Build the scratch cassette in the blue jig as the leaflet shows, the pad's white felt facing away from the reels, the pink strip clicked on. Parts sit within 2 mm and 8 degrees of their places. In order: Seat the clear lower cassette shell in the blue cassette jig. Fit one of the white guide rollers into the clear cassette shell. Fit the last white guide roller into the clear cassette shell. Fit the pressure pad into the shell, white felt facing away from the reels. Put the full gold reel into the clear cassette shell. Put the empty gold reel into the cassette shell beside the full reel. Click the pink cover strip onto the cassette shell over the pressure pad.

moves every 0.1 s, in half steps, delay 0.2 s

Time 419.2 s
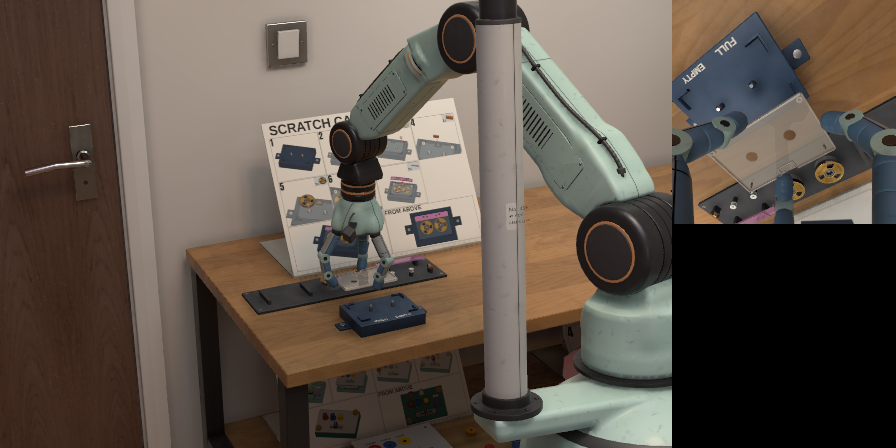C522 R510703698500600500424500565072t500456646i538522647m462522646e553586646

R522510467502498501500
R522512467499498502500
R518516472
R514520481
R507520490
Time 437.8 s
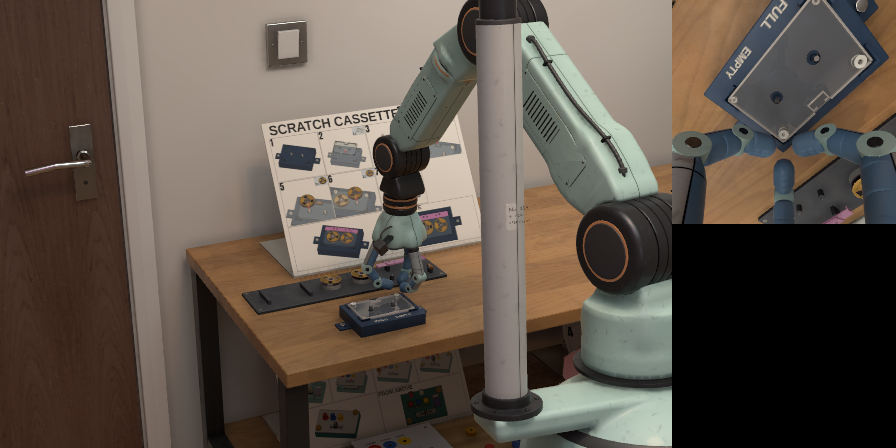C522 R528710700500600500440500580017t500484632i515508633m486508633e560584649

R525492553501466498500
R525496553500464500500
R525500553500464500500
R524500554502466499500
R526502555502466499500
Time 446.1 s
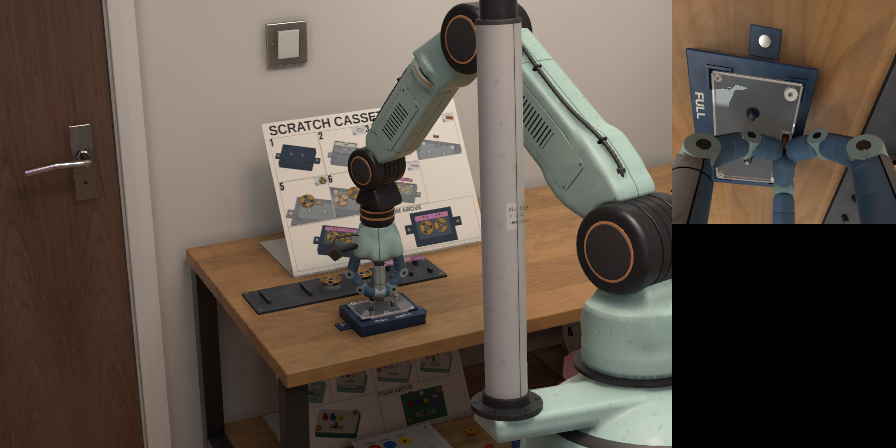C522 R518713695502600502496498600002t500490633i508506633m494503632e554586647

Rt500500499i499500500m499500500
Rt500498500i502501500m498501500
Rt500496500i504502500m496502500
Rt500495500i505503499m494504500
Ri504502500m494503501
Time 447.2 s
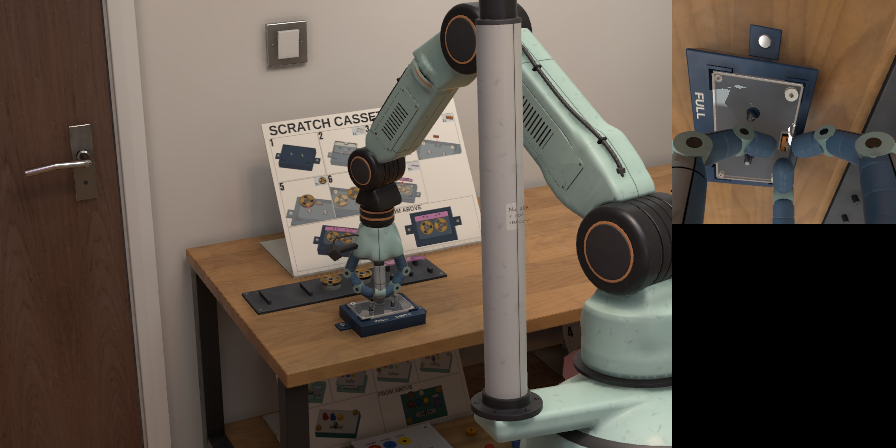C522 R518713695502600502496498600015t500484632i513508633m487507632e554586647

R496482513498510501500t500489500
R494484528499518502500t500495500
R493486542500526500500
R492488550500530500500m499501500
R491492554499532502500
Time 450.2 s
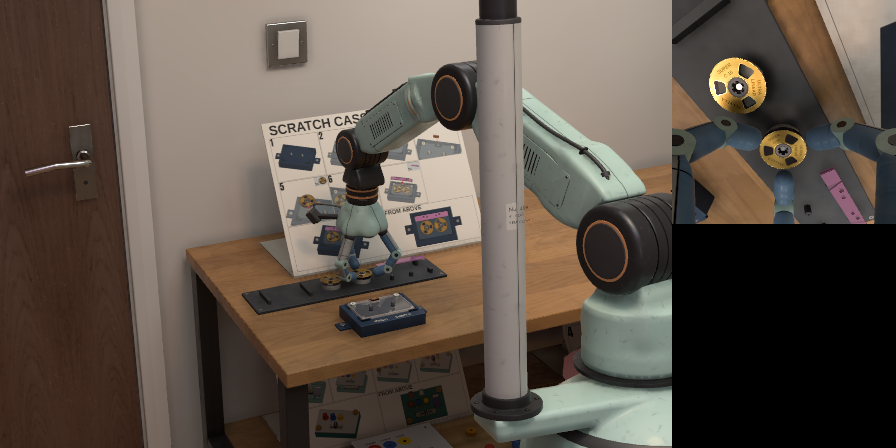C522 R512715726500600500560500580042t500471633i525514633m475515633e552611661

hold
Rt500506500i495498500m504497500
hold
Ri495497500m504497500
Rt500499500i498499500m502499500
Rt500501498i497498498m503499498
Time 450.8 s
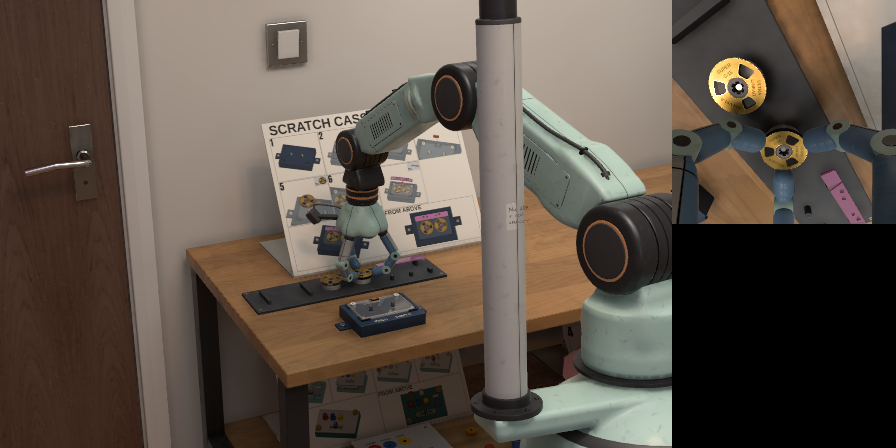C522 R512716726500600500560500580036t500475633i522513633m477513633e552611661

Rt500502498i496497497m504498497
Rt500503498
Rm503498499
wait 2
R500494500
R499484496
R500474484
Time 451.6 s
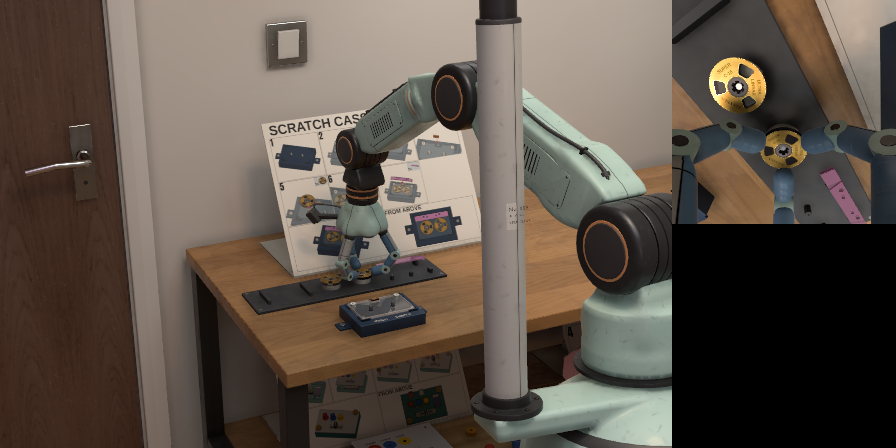C522 R512715726500600500560500580033t500475632i521512632m479512632e552611661

R503470466
R504470441
R505474421
R508482413
R506490410498498499500
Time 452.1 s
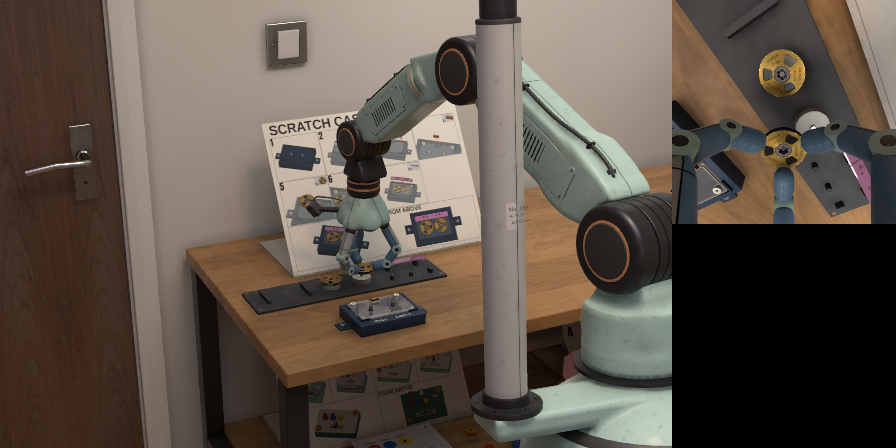C522 R512708716500600500560500580033t500475632i521512632m479512632e553600656

R506498412
R506502412
R506506427i497498499m503497499
R505510445
R503514466
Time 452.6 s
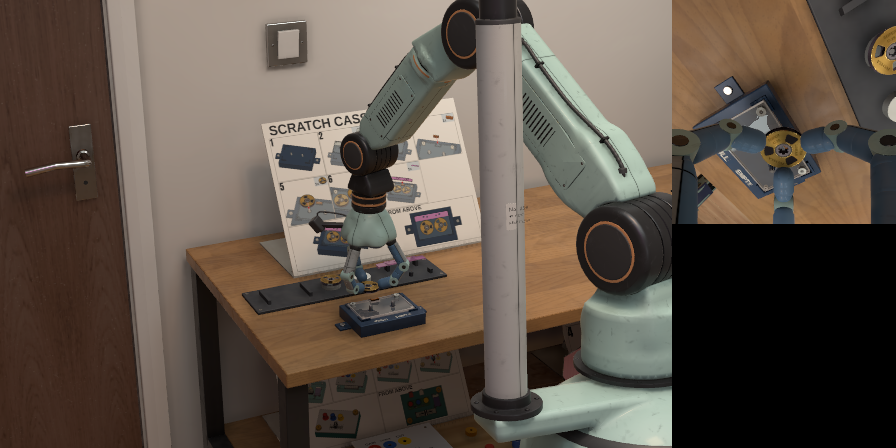C522 R514707692500600500559500580033t500475632i521512632m479512632e554584645

R501512482500498500500
R500508494
hold
hold
hold
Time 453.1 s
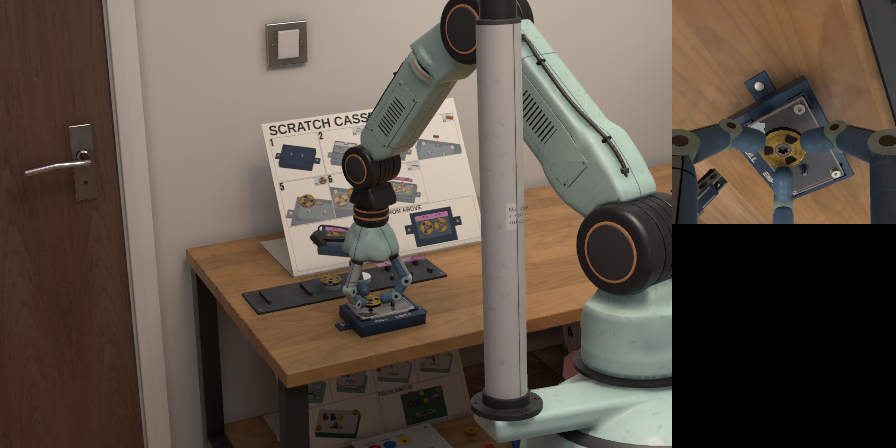C522 R514710685500600500559500581033t500475632i521512632m479512633e553582642

R502504501499500498500
R502508501499500496500t500502499m503497497
R500510500499500496500
R500510500
R502510501501500498500
R502510501
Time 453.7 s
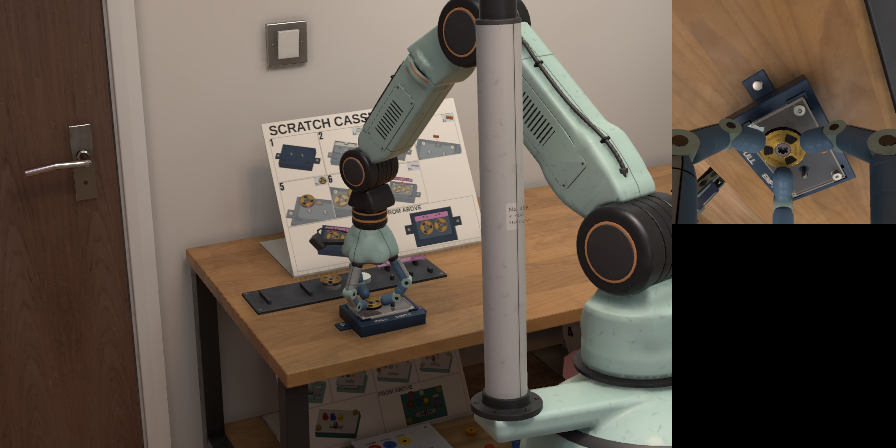C522 R515711685503600500559499581033t500475632i521511632m479511632e552583643

R500506500
hold
hold
R500502500t500502500i498499499m502498499
Rt500501500i499500500m501499500
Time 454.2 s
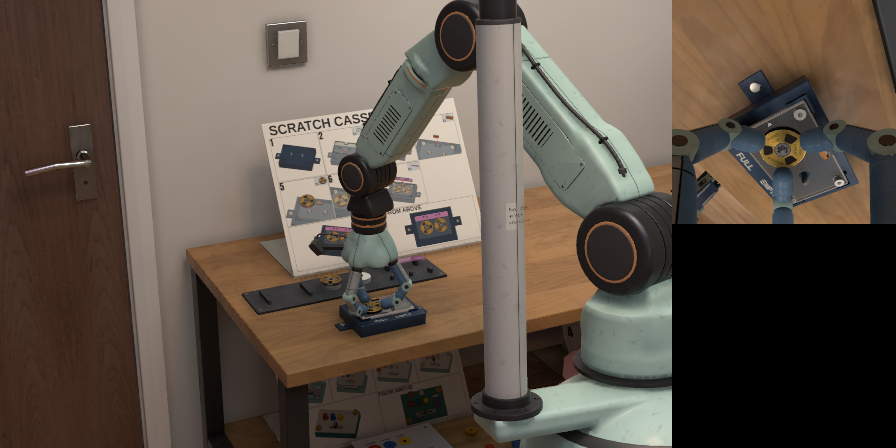C522 R515713685503600500559498581033t500474632i521511632m479511632e551584644

Rt500499500i501500500m499501500
Rt500496500i503502500m497502500
Ri504502500
Ri504502500
Rm499501500
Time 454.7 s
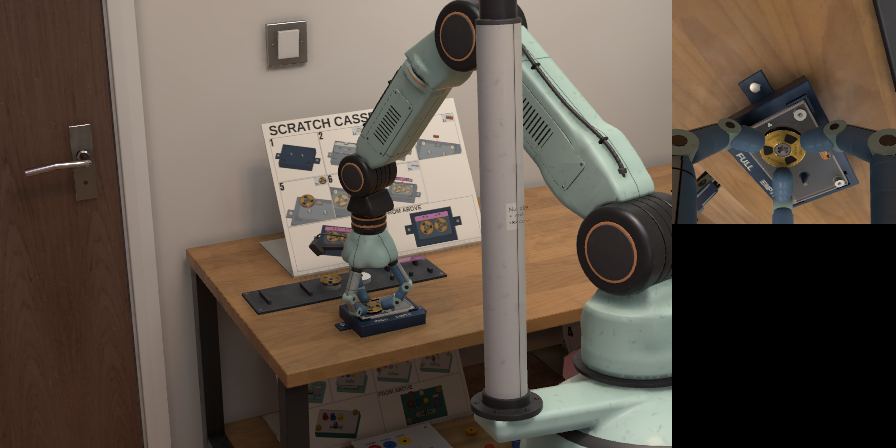C522 R515713685503600500559498581035t500473632i521512632m478512632e551585644

Ri501501500m499501500
Rm499501500
Ri500501500
Rt500501500m500501500
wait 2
R499490502
R496482505
R487478523500496500500
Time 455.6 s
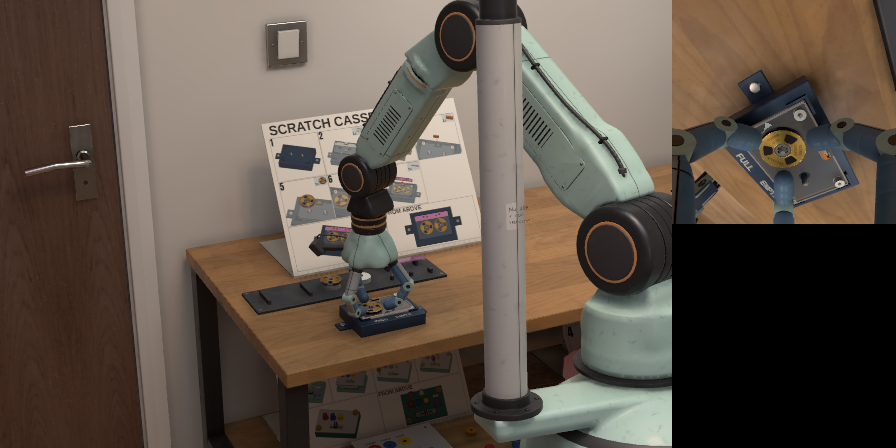C522 R515713685503600500559498581041t500471632i525514633m475514632e551585644

R477480545499492502500
R466484571499490502500
R459488588501486502500
R453496595501484502500
R454504591501486504500
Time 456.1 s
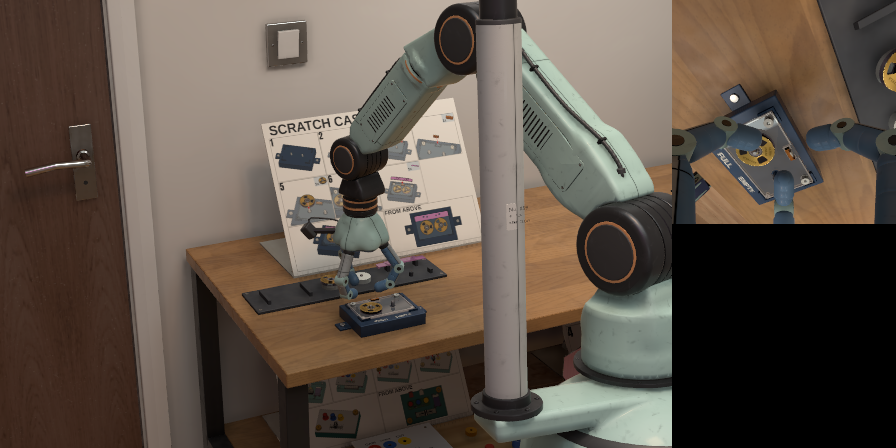C522 R510708695503600500555499584041t500471632i525514633m475514632e551587646

R462510577501488502500
R471514560501490502500
R482516536501494502500
R491514518
R496508507
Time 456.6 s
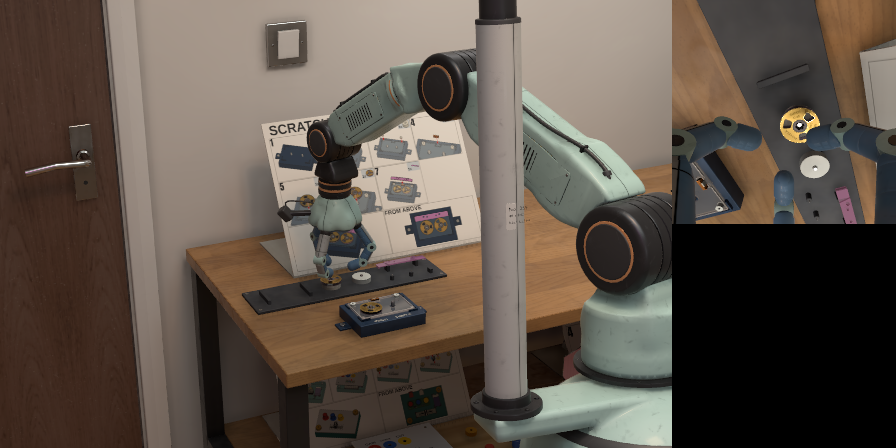C522 R499709718501600499544500590041t500471632i525514633m475514632e546608656

hold
hold
hold
R500506500
R498510501
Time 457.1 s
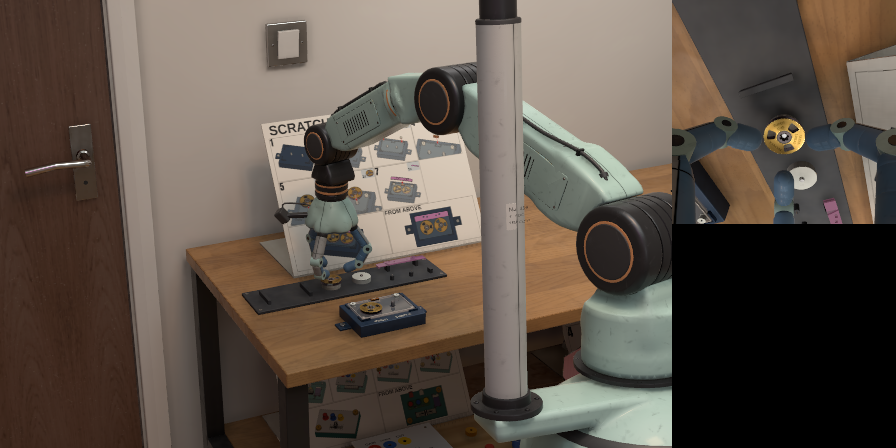C522 R498711720500600500543500590041t500471632i525514633m475514632e545612657

R498514501
R498514499
R500514500
R500510500
R500506500
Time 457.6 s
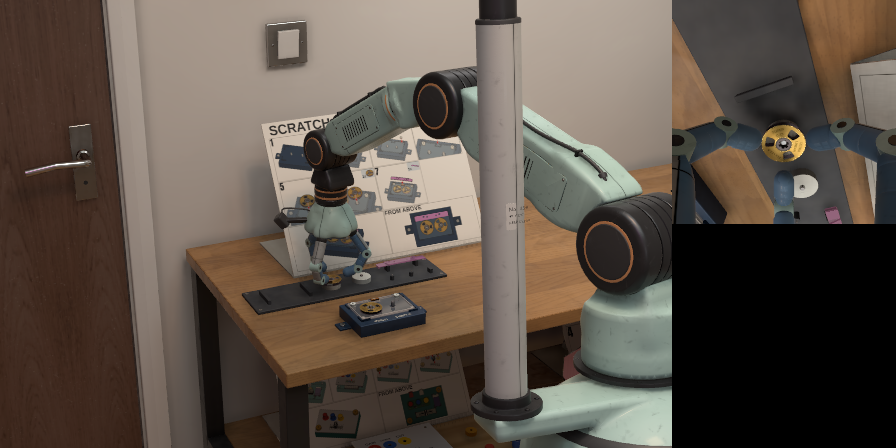C522 R498714720500600500543500590041t500471632i525514633m475514632e545614657

R500504500
R500502500500498500500
hold
hold
Rt500505500i496498500m504498500
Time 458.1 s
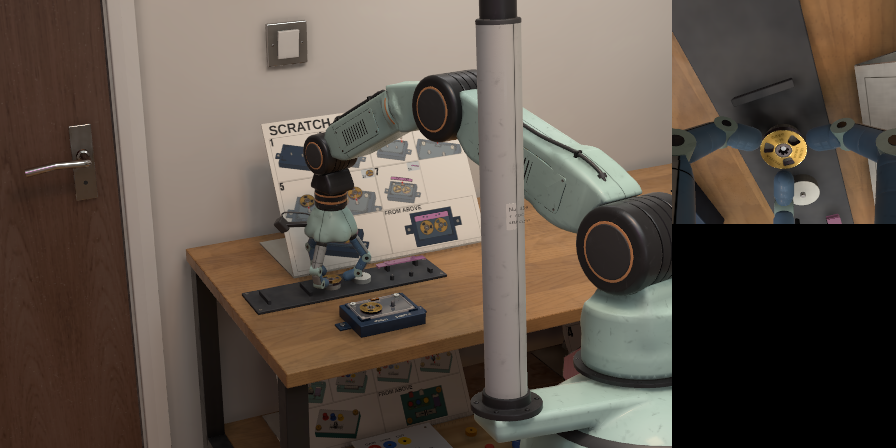C522 R498715720500600500542500591041t500471632i525514633m475514632e544615658

hold
Rt500505500i496498500m504498500
Rt500503500i496497500m504498500
Rt500498500i499499500m500499500
Rt500500498i497498498m503498498
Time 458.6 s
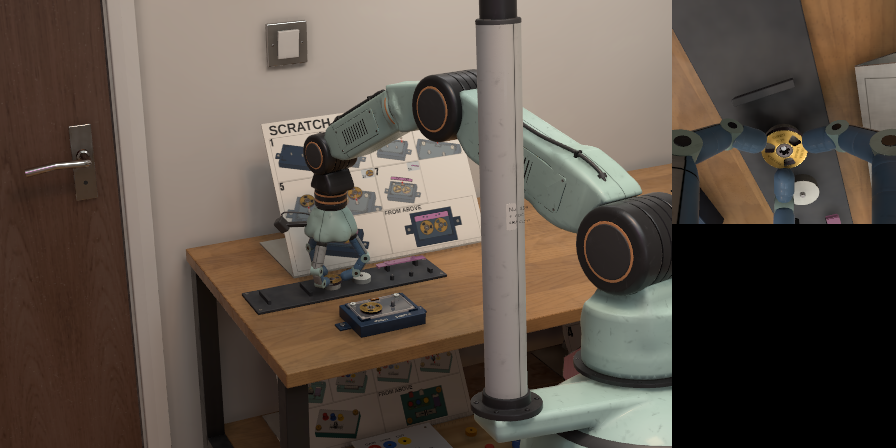C522 R498715720500600500542500591033t500476633i521513633m478513632e544615657

Rt500501498
R500502500t500503499i496498498m504498498
hold
Rm504498499
hold
R500500500
R500494500
R502486499
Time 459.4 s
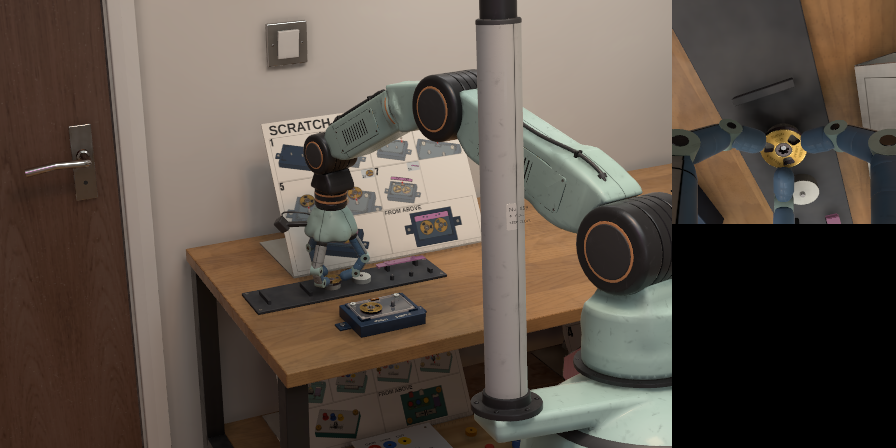C522 R498715720500600500542500591033t500475632i521512632m479512632e544615657

R512474487
R524468473
R539470457
R553476444
R559482437
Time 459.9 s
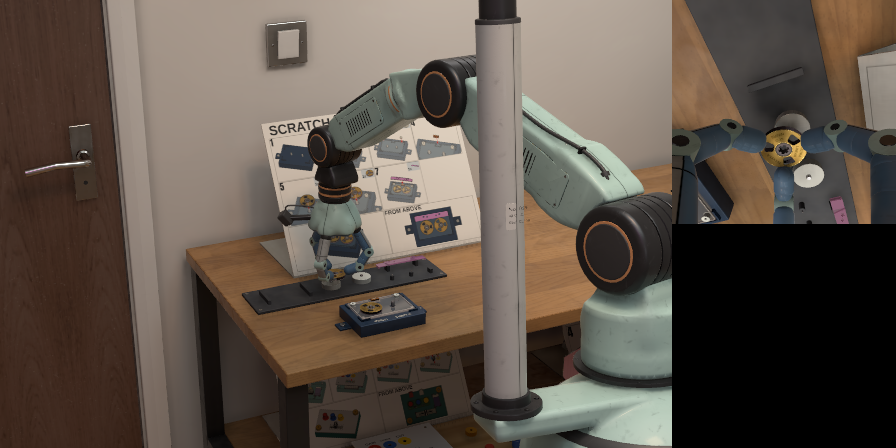C522 R500710717500600500542500591033t500475632i521512632m479512633e546607656

R559490436498498499500
R559496436
R559502436
R550506446
R539510457
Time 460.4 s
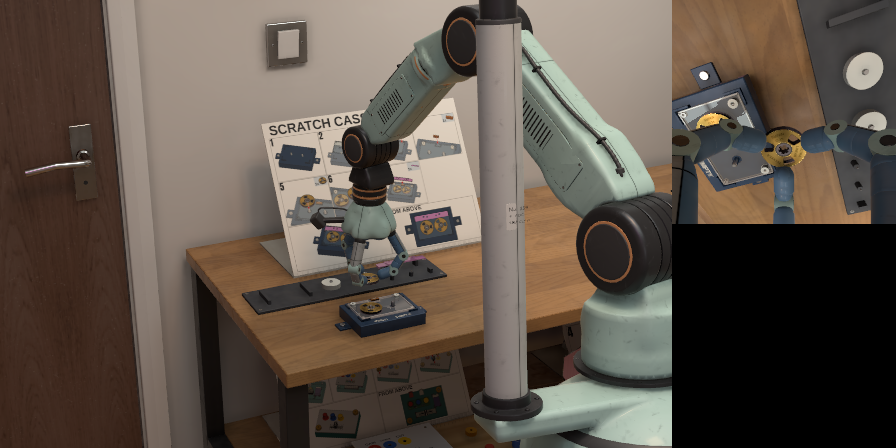C522 R516706700499600500541500591033t500475632i521512632m479512633e555586648

R522514475
R512514487
hold
hold
hold
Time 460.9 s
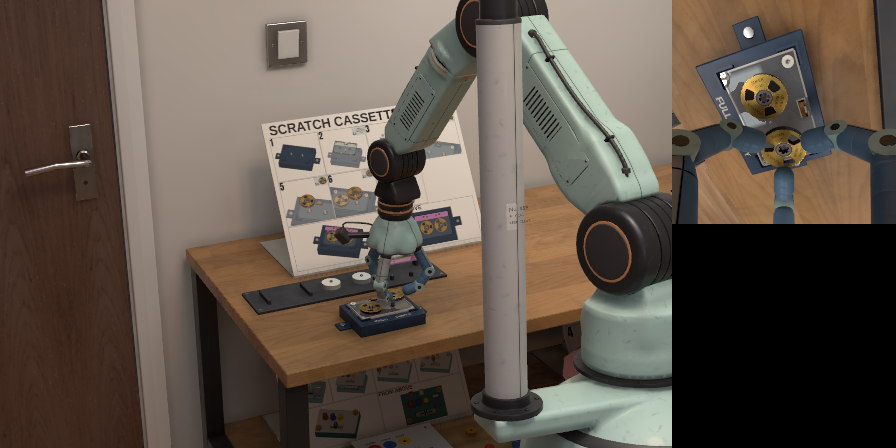C522 R525709690500600500541500591033t500475632i521512632m479512633e559580645

R498504499501500498500
R499510498
R499512498501500498500
R499512498
R499510498
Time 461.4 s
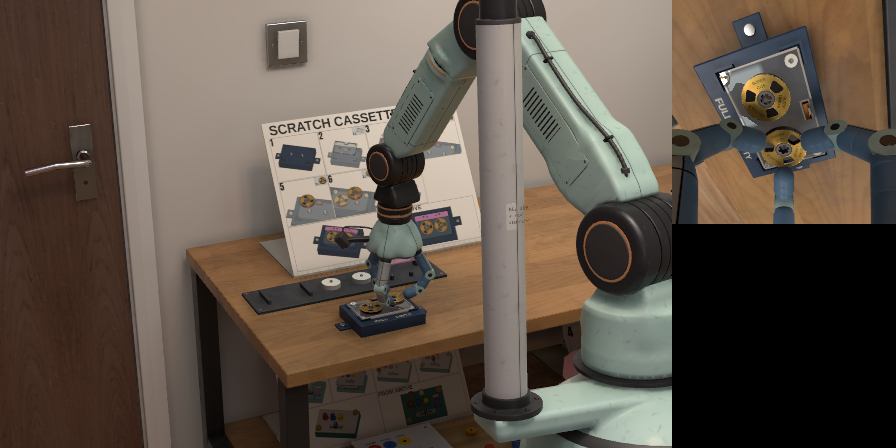C522 R525711689501600500541500591033t500475632i521512632m479512633e558581645

R501508498
R500506500
hold
hold
hold
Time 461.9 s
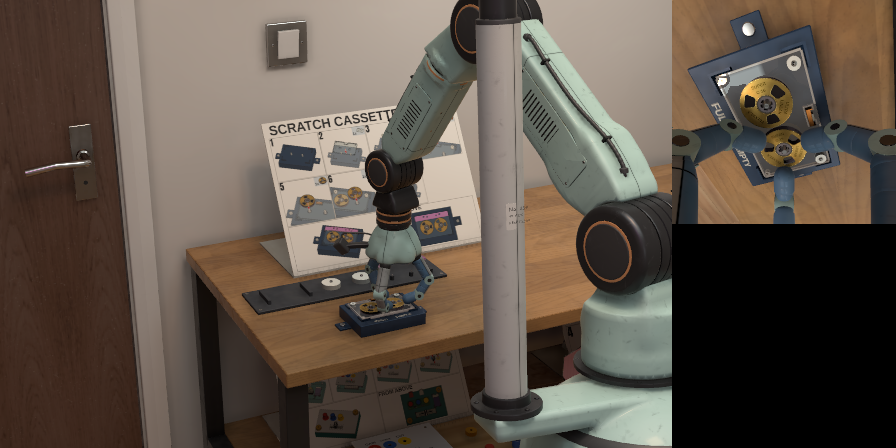C522 R525713689501600500541500591033t500475632i521512633m479512633e557582646

Rt500502499i496499499m503497498
Rt500501499i498499499m501499499
Rt500499500i501500500m499500500
Rt500497500i503502500m497502500
Rt500496500i504502500m496502500
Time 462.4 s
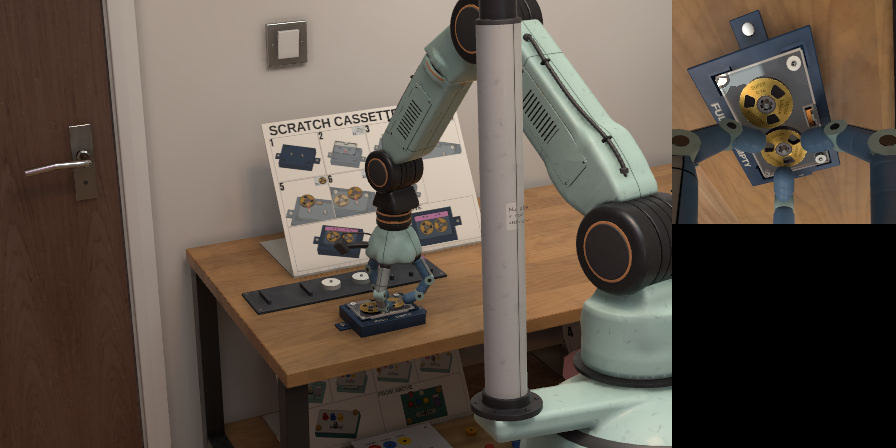C522 R525713689501600500541500591033t500475632i521512633m479512633e557582646

Ri503502500m496502500
hold
Ri501501500
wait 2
R502494501
R500486506501496498500
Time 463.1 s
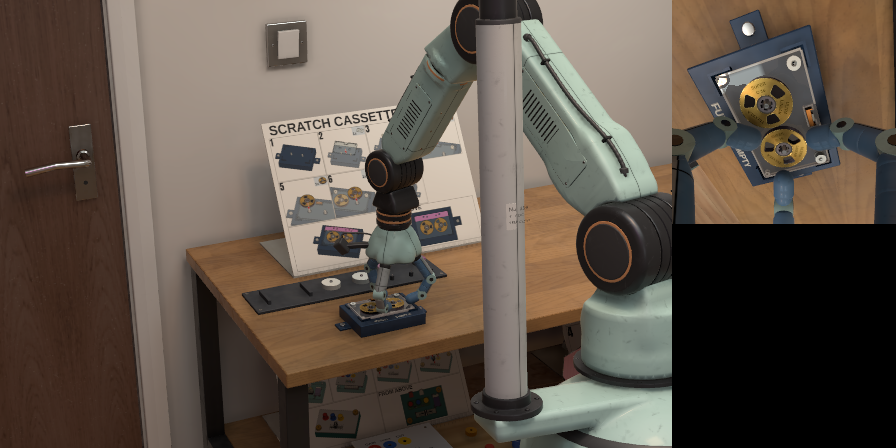C522 R525713689501600500541500591042t500471632i525514633m475514633e557582646

R502482521501490498500
R504482538500482500500
R507486556500474500500
R510490569500470500500
R508492575500468500500
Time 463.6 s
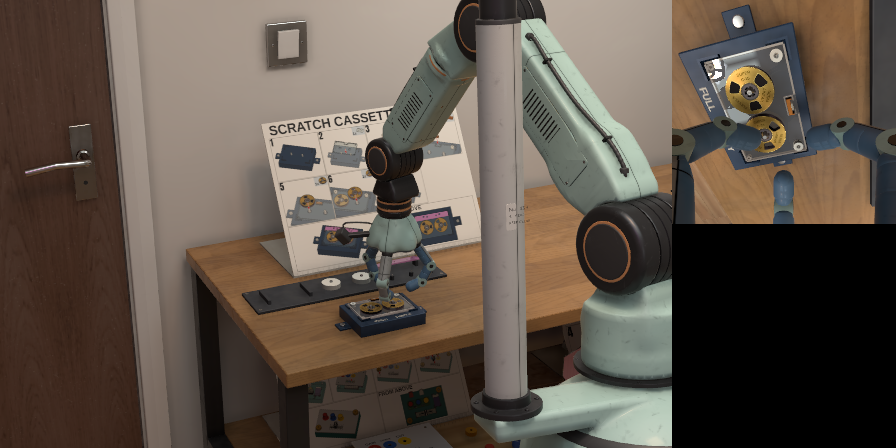C522 R525709695501600500532499595042t500471632i525514633m475514633e558582646

R508494575502466501500
R508498575502466501500
R509500573502468501500
R509502573500468500500
R509502573500466500500
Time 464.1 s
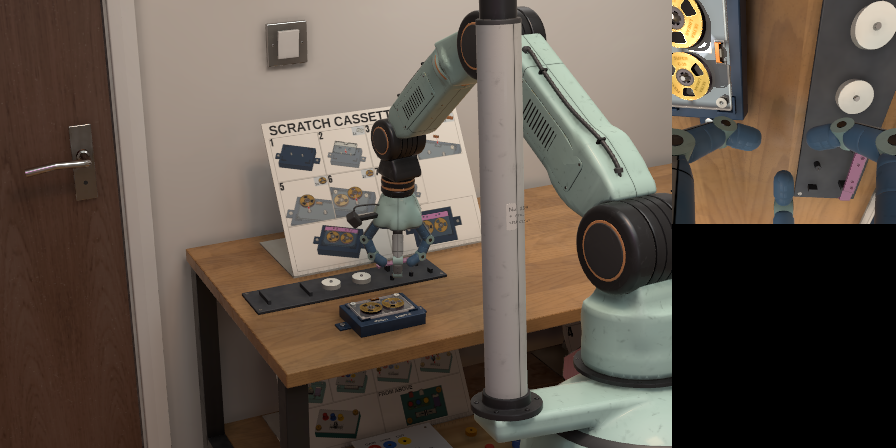C522 R528707716501600500501500600042t500471632i525514633m475514633e560590654

R509504573502468501500
R507508571502468501500
R506510560502472501500
R506512547502478501500
R504512530502486501500
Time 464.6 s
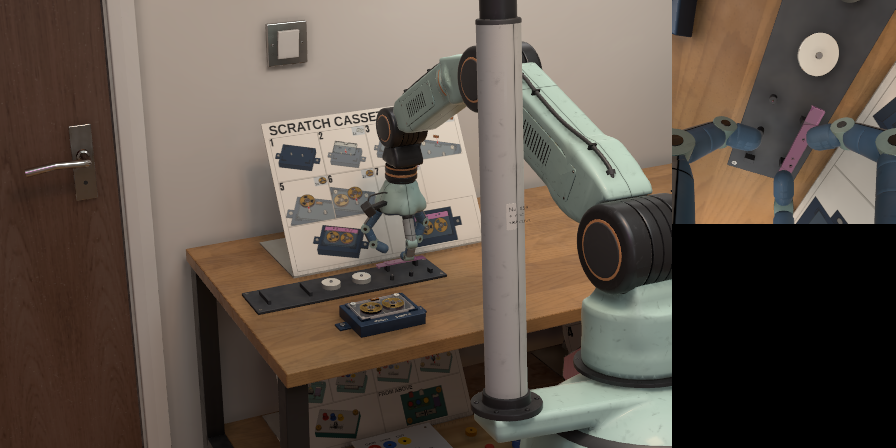C522 R530709735500600499470501595042t500471632i525514633m475514633e561605664

R503512518
R502508509501498498500
R499502502
hold
hold
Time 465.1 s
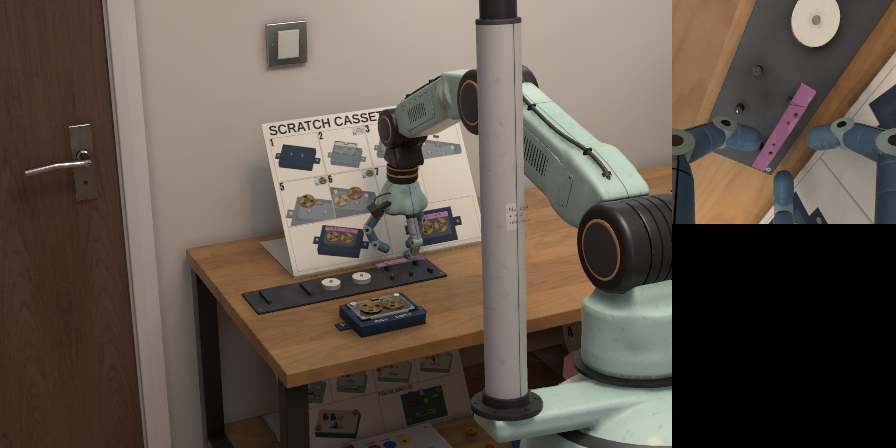C522 R531711742500600500461500592042t500471632i525514633m475514633e562615667

R498506499t500506500i495498500m505498500
R496510499499498502500
R496514499i495497500m504498500
R498514501500498500500t500500499i498498499m502499499
R498512501t500504498i493495496m507496496
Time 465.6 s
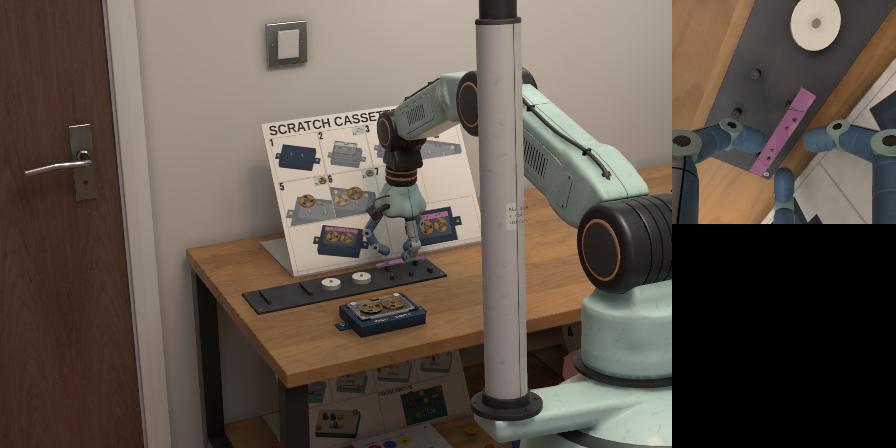C522 R530713741500600500461500592033t500476632i521513633m478513633e561616668

R498510499t500499500i498499499m502499499
Rt500503499i493496497m506496497
R500504500t500499501i500501501m500500501
Rt500500501i503502502m498501502
hold
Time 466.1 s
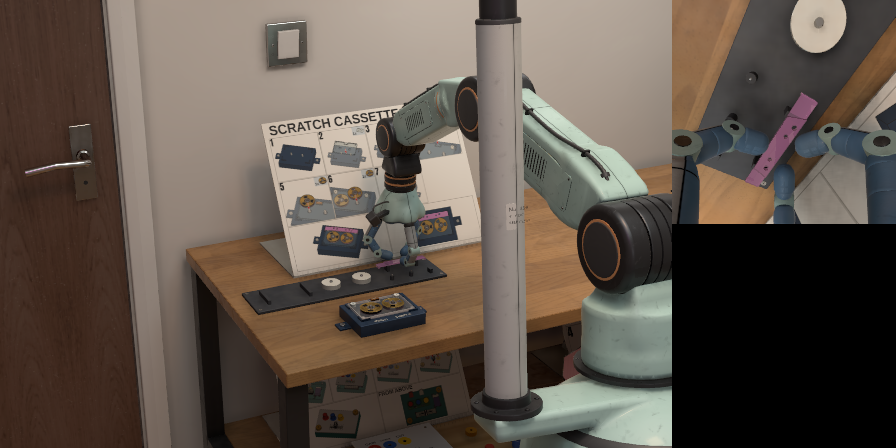C522 R530715741500600500460500592025t500477631i517509631m483510630e561618668

hold
Rt500511501i496498501m503498501
Rt500511500i492495500m506496500
Rt500501499i498499499m502499499
Rt500499498i498498498m503498498
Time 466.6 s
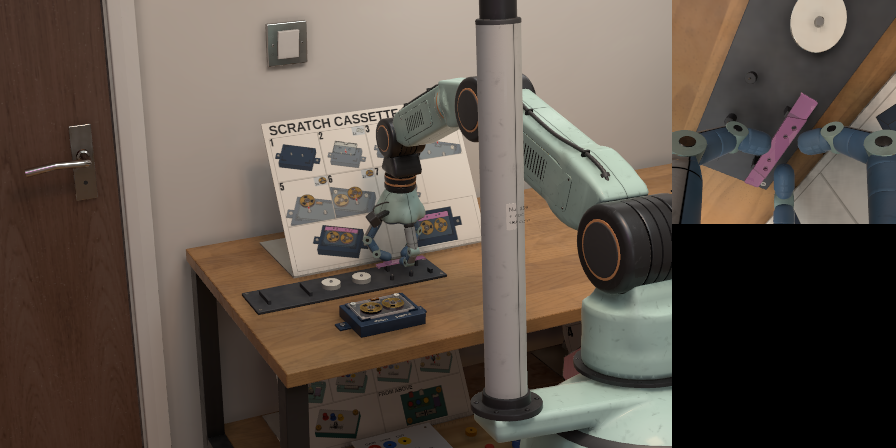C522 R530715741500600500460500592022t500483633i517510633m483510633e561618668

Rt500501498i497497497m504497497
Ri497498499m503498499
hold
hold
hold
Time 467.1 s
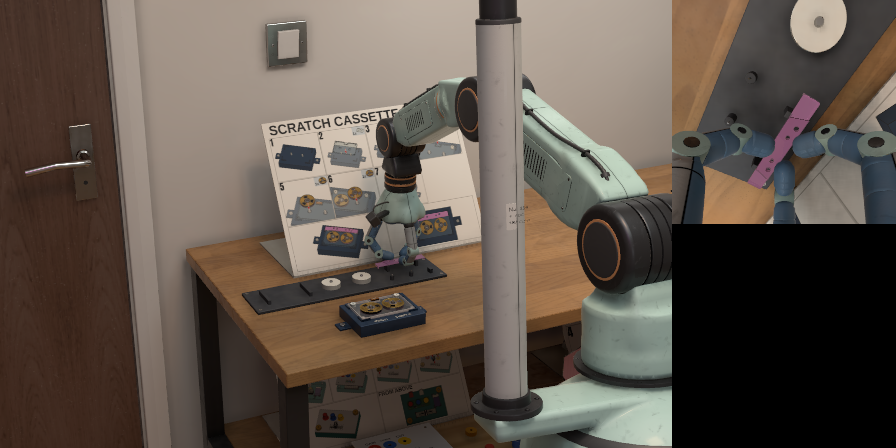C522 R530715741500600500460500592018t500483632i514509632m486509632e561618668

R500492500
R499482496
R494474478
R487468457
R479470432
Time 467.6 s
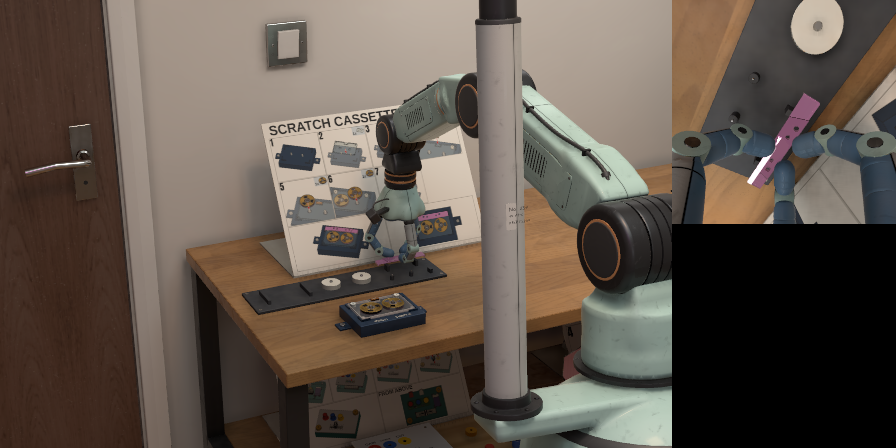C522 R530713740500600500460500592017t500483632i514509632m486509632e561617668

R473474411
R472482401
R472488401
R472494401
R471500403
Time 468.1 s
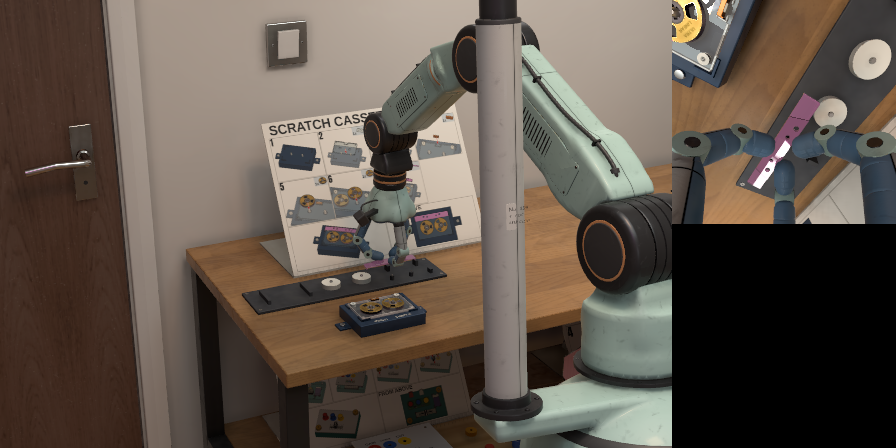C522 R523706718500600501460499592017t500483632i514508632m486509632e559596657

R476506416
R481510434
R488512461
R493512481
R498508491
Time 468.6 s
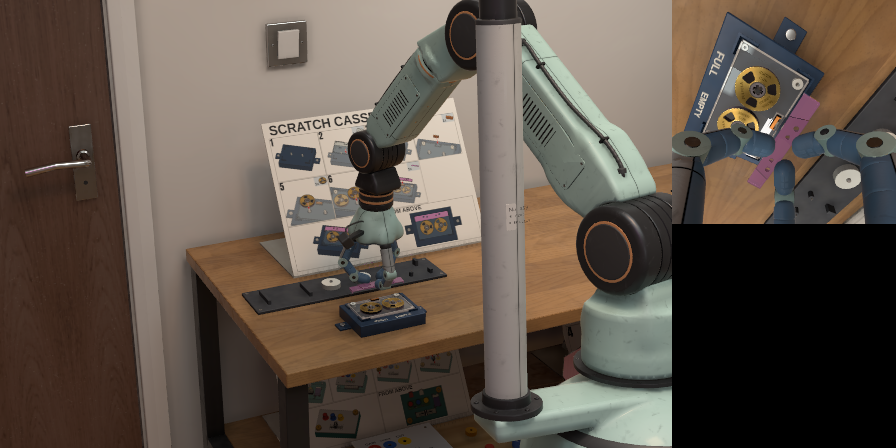C522 R517707696500600501460500592017t500483632i514508632m486509632e555585647

hold
hold
hold
R499504502490500497500
R498508501481500493500
R498512499481500493500
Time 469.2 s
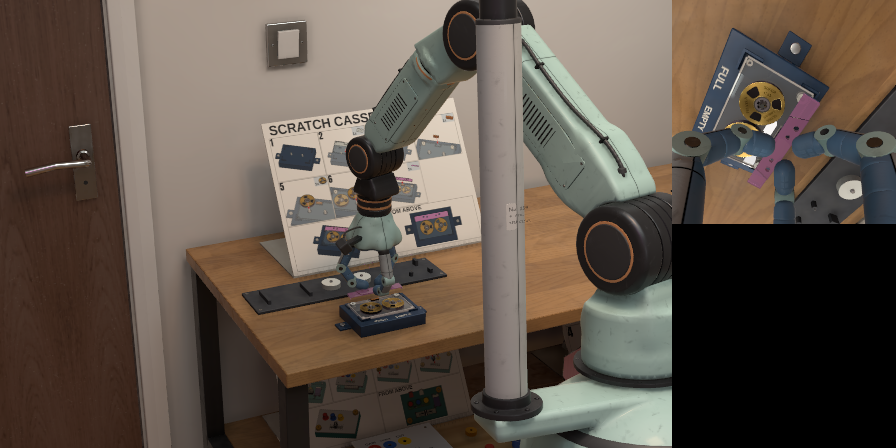C522 R516709695500600500460500592017t500483632i514508632m486509632e554585646

R500512500485500494500
R500512500489502495500
R500510500
hold
R500502500
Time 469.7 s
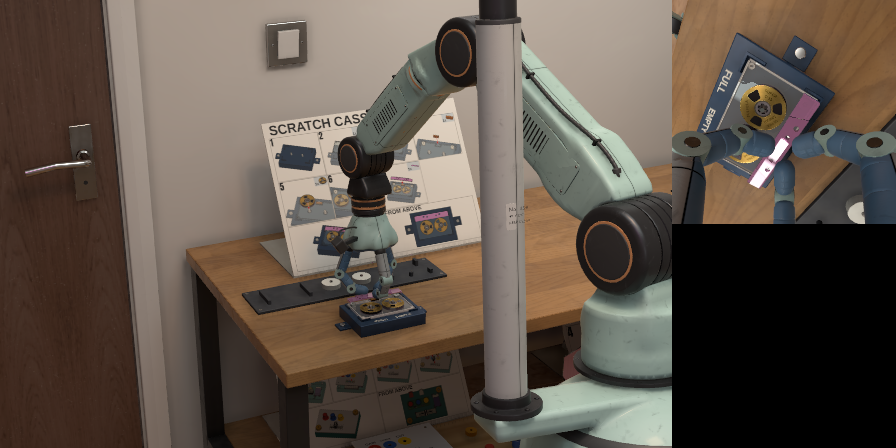C522 R516711694506599485461516591017t500483632i514508632m486509632e552593651

R500502500
hold
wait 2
Ri499499499
Rt500499500i501500500m499500500
Rt500497500i503501500m497501500
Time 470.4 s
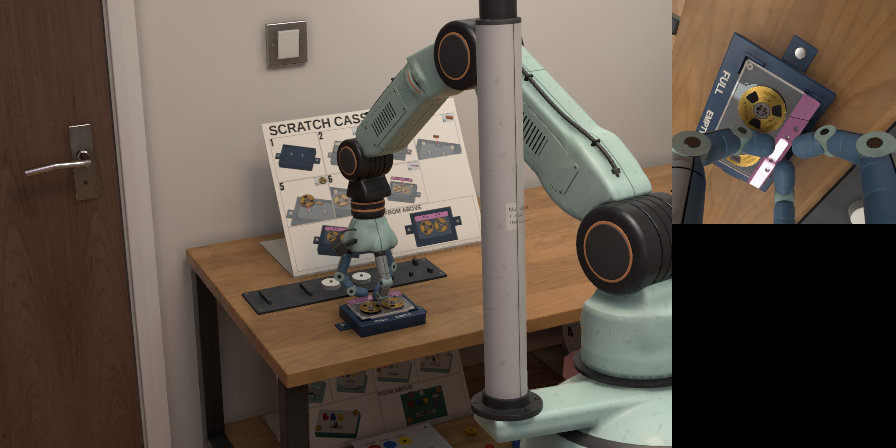C522 R516712694506599485461516591017t500483632i514508632m486508632e552593651

Ri504502501m496502501
hold
Rt500499500
hold
hold
R500496500
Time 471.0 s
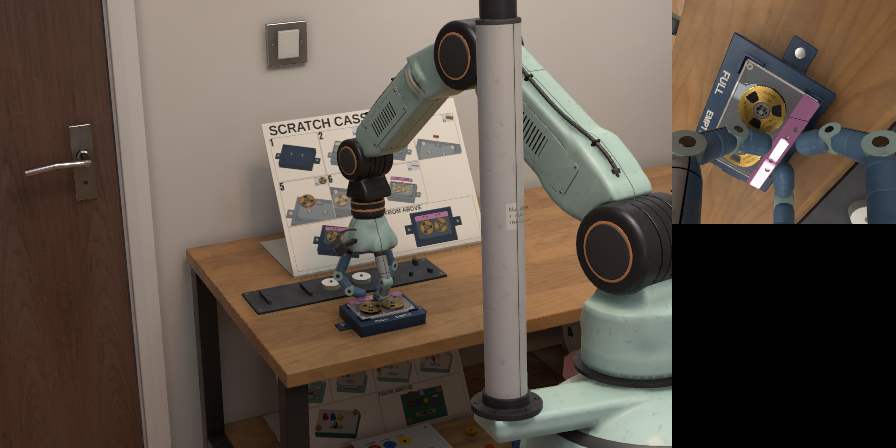C522 R516712694506599485461516591024t500480633i517510633m483510633e552593651

R501492498502500501500
R505492491517498507500
R508492486530498512500
R509494484520500510500
R506498487507500504500
R502504494
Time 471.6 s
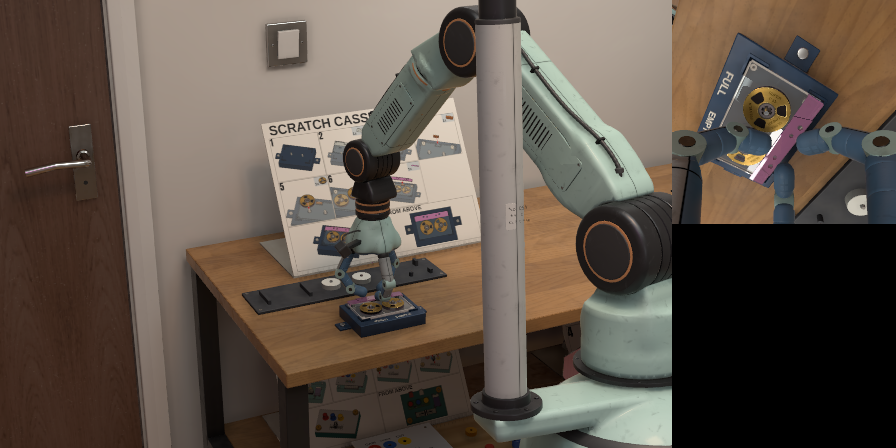C522 R517711693501600497460503591024t500480632i517510633m482510633e554586647

R501508498
R500510500
R500510500
R500514500
R500518500
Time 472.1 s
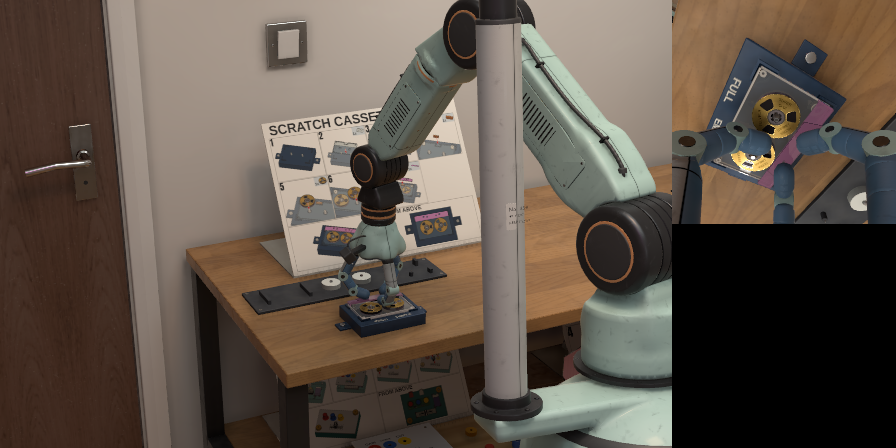C522 R518712691500600500460500592024t500480632i517510633m482510632e554584646

R501520498
R501520498
Rm500501503
Ri501502503m500502504
hold
